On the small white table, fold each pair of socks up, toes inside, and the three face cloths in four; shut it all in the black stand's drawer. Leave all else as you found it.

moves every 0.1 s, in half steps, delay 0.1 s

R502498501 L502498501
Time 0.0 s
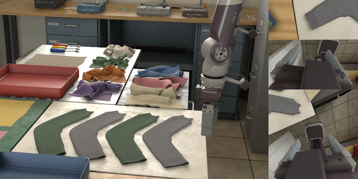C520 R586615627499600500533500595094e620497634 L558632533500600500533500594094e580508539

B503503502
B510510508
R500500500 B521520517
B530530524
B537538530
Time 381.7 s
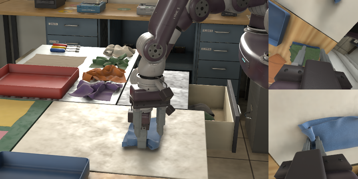C520 R508660563500600508511492599019e547550580 L512622502500600500597500523050e547505512

R505504510
R504506507498500499493
R504504507500500500493
R505506506500500500495
R505506506500500500495
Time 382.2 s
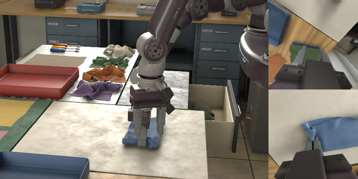C520 R508660564500600507511493599010e546549581 L512622502500600500597500523050e547505512

R505506506500500500495
hold
hold
R506494508498500499500
R505480510496502499500
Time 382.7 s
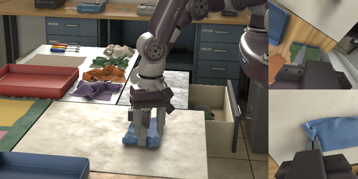C520 R508660564500600507511493599009e546549581 L512622502500600500597500523050e547505512

R505472512494502500500
R505470512492502500500
R505470512492500500500
R506470514492500500500
R506470516492500500500
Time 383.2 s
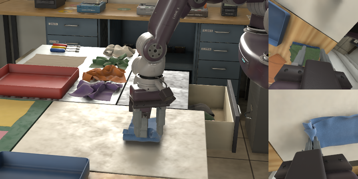C520 R509653567500600501512499599008e545540584 L512622502500600500597500523050e547505512

R505470518491500502500
R505472520489500501500
R505472524487500500500
R505474526487500500500
R506476529487500500500
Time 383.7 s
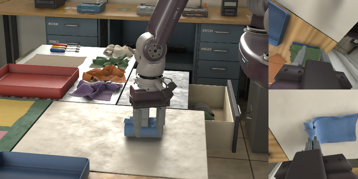C520 R510646572499600491512509599007e545531590 L512622502500600500597500523050e547505512

R506482529487500500500
R507486527487500502500
R506494529485502502500
R507498531485502502500
R505502533485500502500
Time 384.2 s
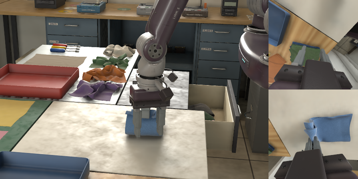C520 R511643579497598480512520597007e544525598 L512622502500600500597500523050e547505512

R507504533485500502500
R507504533483500501500e489506543 Le500502500
R506504535483500501500
R507508533485500502500
R507508531485500502500
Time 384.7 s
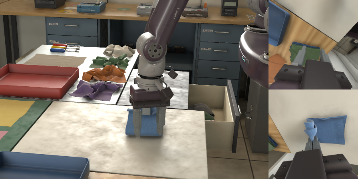C520 R512644588496594467512533594007e542526609 L512622502500600500597500523050e547505512

R508508529486502504500
R507510527487502502500
R507514527487500502500
R505518526487500502500
R505520524487500502500
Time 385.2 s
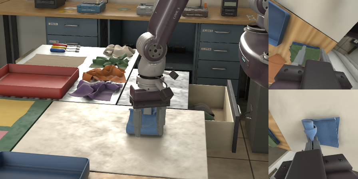C520 R514648595494590456512544589007e542531619 L512622502500600500597500523050e547505512

R506520523487502502500
R508524521487502502500
R505524520489502503500
R504514514
R503504505
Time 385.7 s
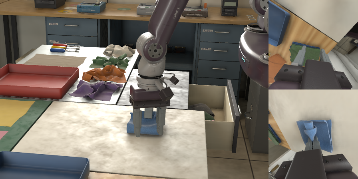C520 R514654601492585447512553584007e542539628 L512622502500600500597500523050e547505512

hold
hold
R502498501498500499500
hold
R503498505496500501500
